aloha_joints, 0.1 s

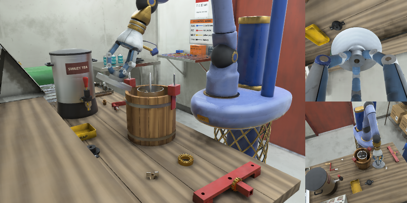R joints -3 6 -14 114 4 33 -47, 540 -82 1118, 46 -7 -88, 74 58 34, 27, tips 0 -20 146, 20 11 146, -18 11 146. Torso joints 576. Base. Camera 934 605 1266, -59 -75 -31, -78 62 -2
[-0.059, 0.101, -0.247, 1.985, 0.063, 0.572, -0.825, 0.19, 0.000, -0.020, 0.146, 0.020, 0.011, 0.146, -0.018, 0.011, 0.146, 0.576, 0.000, 0.000, 0.000]

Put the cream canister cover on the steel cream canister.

[-0.063, 0.003, -0.258, 2.015, 0.023, 0.582, -0.775, 0.08, 0.000, -0.001, 0.137, -0.004, -0.003, 0.133, 0.004, -0.003, 0.133, 0.576, 0.000, 0.000, 0.000]
